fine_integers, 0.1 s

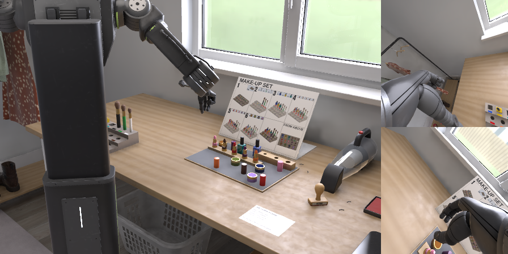R 330 -494 940, 0 1 -100, 83 -55 -1, 27, tips 13 20 105, 20 59 106, 5 59 105, -9 34 55, -18 33 50. L 547 32 1351, 0 0 -100, -100 0 0, 81, tips 13 10 103, 18 -89 104, 3 -90 105, -11 -90 102, -24 -88 86. Base. Camera -1330 -223 1511, 92 -12 -36, -13 -99 0
33018,-49393,94045,-27597,-14812,5,2716,1279,1956,10494,2012,5929,10569,490,5935,10525,-859,3427,5532,-1809,3292,5000,54733,3212,135145,22198,-22212,-37,8060,1267,1035,10330,1773,-8903,10426,334,-8952,10525,-1053,-9010,10210,-2365,-8787,8574,0,0,0

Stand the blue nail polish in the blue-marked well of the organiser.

28729,-55897,92677,-28793,-12491,82,2756,1269,1963,10494,2010,5931,10567,488,5937,10522,-863,3432,5485,-1786,3295,5011,54755,3213,135144,22205,-22215,-55,8060,1267,1035,10330,1773,-8903,10426,334,-8952,10525,-1053,-9010,10210,-2365,-8787,8574,11,26,-3
